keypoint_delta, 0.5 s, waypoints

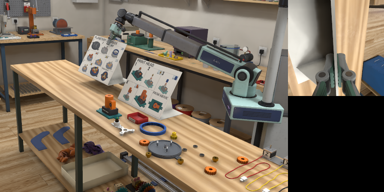R -227 387 2271, -40 86 -31, -68 -50 -53, 2. Base. Camera 707, 2 32 95, 100 -5 0

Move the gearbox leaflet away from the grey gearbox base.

R509575507496497498503502503
